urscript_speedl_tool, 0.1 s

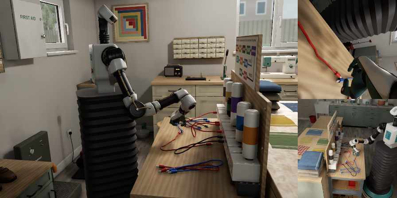R 180 537 1540, 29 86 42, -89 8 44, 13, tips 17 27 107, 17 67 108, 6 44 74, -10 40 66, -21 39 59. Base. Camera 593, -1 22 98, 100 4 0

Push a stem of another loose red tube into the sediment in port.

speedl(in_tool([-0.003, -0.004, 0.001, -0.05, 0.06, -0.10]), a=5)
rq_move(221)
set_thumb([0.000, 0.000, 0.000])
set_index([0.000, 0.000, 0.000])
set_middle([0.000, 0.000, 0.000])
set_ring([0.000, 0.000, 0.000])
set_little([0.000, 0.000, 0.000])
set_base([0.000, 0.000, 0.00])
